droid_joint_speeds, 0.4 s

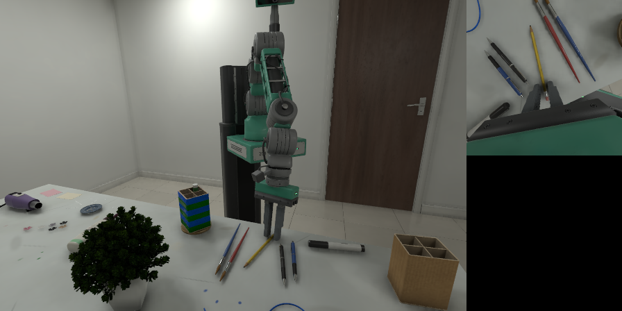R joints 20 30 26 88 7 28 -145, 526 -212 16, 9 -15 -98, -86 -52 0, 20. Torso joints 525. Camera 1009 -512 392, -90 35 -25, 37 93 -4

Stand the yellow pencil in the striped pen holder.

[0.00, 0.01, 0.00, -0.01, 0.00, 0.00, 0.00, 0.99, 0.000]
